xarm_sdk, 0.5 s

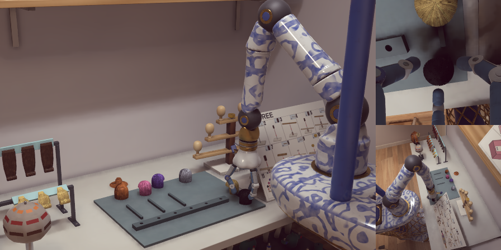R 361 77 52, 1 0 -100, -67 -75 -1, 56, tips 0 -36 146, 31 18 146, -31 18 147. Base. Camera -735 1090 747, 78 -55 -30, -58 -82 1
arm.set_servo_cartesian([360.7, 76.8, 52.1, -179.6, -0.1, -41.7])
arm.set_gripper_position(333)
arm.move_thumb(0.0, -35.8, 146.3)
arm.move_index(31.4, 18.1, 146.4)
arm.move_middle(-30.8, 17.7, 146.6)
base.move(0.0, 0.0, 0.0)

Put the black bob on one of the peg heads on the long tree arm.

arm.set_servo_cartesian([359.8, 77.1, 42.9, -179.5, -0.2, -41.7])
arm.set_gripper_position(294)
arm.move_thumb(0.0, -31.8, 146.3)
arm.move_index(27.4, 16.1, 146.4)
arm.move_middle(-26.8, 15.7, 146.6)
base.move(0.0, -0.1, 0.0)
